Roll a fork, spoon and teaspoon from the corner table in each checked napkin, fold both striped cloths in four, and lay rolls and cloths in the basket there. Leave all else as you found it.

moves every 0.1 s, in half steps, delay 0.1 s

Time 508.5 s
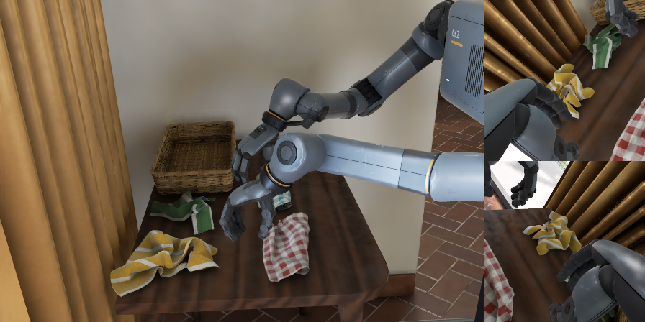C524 R505634522500600500410500457032t517523623i526571624m506571624r485571621e586608597 L501636467499600499592501460032t517477623i526429625m506429625r485429621e599583409

R498500500
L498502498
hold
R502498500
L502498500
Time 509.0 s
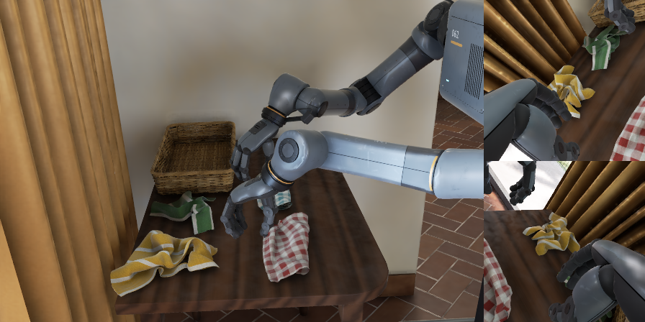C524 R504634522500600500410500456032t517523623i526571624m506571624r485571621e586608597 L501636467500600500591500460032t517477623i526429625m506429625r485429621e599583409

R502498498
hold
hold
L502498500
hold
R504500516t500494500i501505500m500506500r499506500 L504498518t500506500i501494500m500494500r499494500
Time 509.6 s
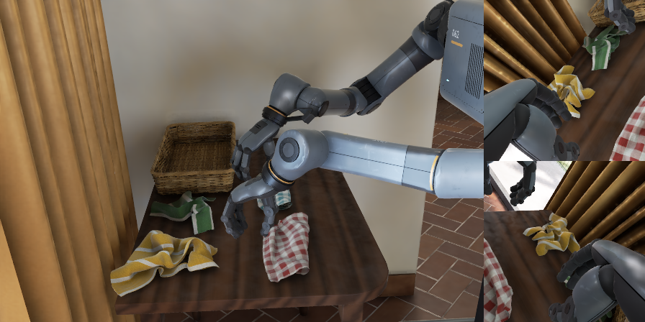C524 R505633522500600500410500456032t517523623i526571624m506571624r485571621e586608597 L501636466500600500591500460032t517477623i526429625m506429625r485429621e599583408

R513500541500502500500t500489500i501511500m500512500r499511500 L514496551t500512500i501489500m500489500r499489500
R519500558t500485500i501515500m500515500r499513500 L521496578t500515500i501485500m500485500r499485500
R522500564500502500500r499511500 L524494586
R522500564500504500500 L522496584
R521500560 L522498582
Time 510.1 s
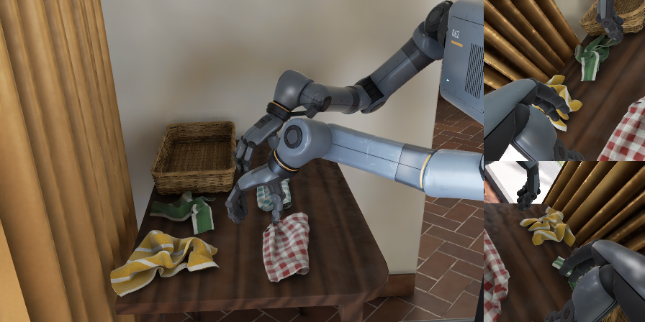C524 R508633533500600500409500458060t517509624i527585625m506586624r484584621e592609605 L505635481500600500592500460060t517491623i527414625m506414625r484414621e596587413

R521500558t500499500e534494546 L523500580
R521500560500502500500 L523498580500498500500
R521500562500504500500 L524500582
R521500560 L524500582e473514541
R521502558502502498500 L523502580
